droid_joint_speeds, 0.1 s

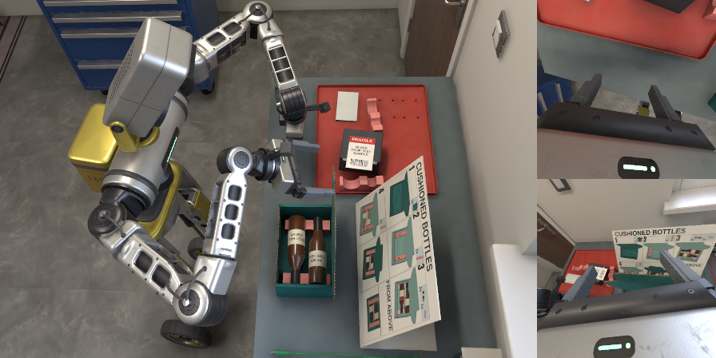R joints 98 32 -67 119 -123 81 61, 481 -20 412, 78 37 -50, 42 -91 0, 110. L joints 88 61 -95 123 -100 96 70, 360 275 125, -1 22 -97, 13 -97 -22, 82. Torso joints 444. Base. Camera 587 -654 1438, -18 49 -85, 97 23 -7

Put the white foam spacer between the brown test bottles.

[0.00, 0.00, 0.00, 0.00, 0.00, 0.00, 0.00, 0.00, -0.01, 0.13, -0.04, -0.22, -0.09, -0.09, 0.39, 0.25, 0.000, 0.000, 0.000, 0.00]
